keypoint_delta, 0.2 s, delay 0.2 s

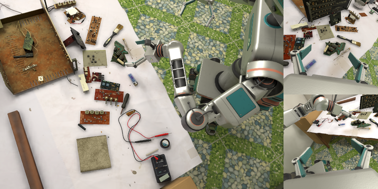R 455 947 860, -39 50 -78, -83 18 53, 144. L 135 1050 680, -68 68 28, 35 -3 94, 139. Camera 1171, 16 91 39, 98 -18 0

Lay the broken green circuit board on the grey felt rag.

R500500500504499498496501503 L475528566490509487507499481
